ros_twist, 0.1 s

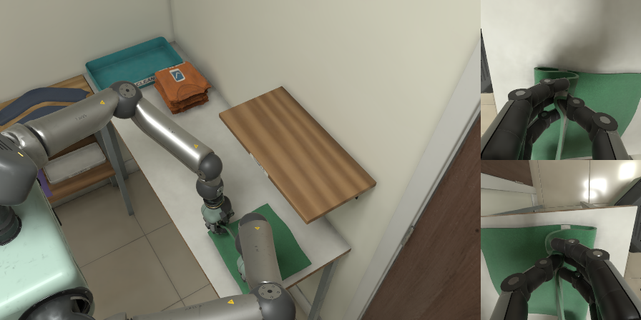R 552 -107 831, 14 0 -99, -99 2 -14, 2, tips 0 -8 145, 23 -3 145, 0 11 149, -23 3 146. L 554 101 830, 13 0 -99, 99 0 13, 2, tips 0 6 145, 23 1 144, 0 -13 149, -23 -2 145. Base. Camera 179 -581 2130, 34 52 -78, 84 -54 1

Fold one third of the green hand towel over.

right_twist: {linear: {x: -0.025, y: 0.000, z: 0.051}, angular: {x: 0.00, y: 0.00, z: 0.00}}
right_gripper: {position: 0.000}
right_thumb: {thumb_x: 0.000, thumb_y: 0.000, thumb_z: 0.000}
right_index: {index_x: 0.000, index_y: 0.000, index_z: 0.000}
right_middle: {middle_x: 0.000, middle_y: 0.000, middle_z: 0.000}
right_ring: {ring_x: 0.000, ring_y: 0.000, ring_z: 0.000}
left_twist: {linear: {x: -0.014, y: 0.000, z: 0.040}, angular: {x: 0.00, y: 0.00, z: 0.00}}
left_gripper: {position: 0.000}
left_thumb: {thumb_x: 0.000, thumb_y: 0.000, thumb_z: 0.000}
left_index: {index_x: 0.000, index_y: 0.000, index_z: 0.000}
left_middle: {middle_x: 0.000, middle_y: 0.000, middle_z: 0.000}
left_ring: {ring_x: 0.000, ring_y: 0.000, ring_z: 0.000}
cmd_vel: {linear: {x: 0.000, y: 0.000}, angular: {z: 0.00}}
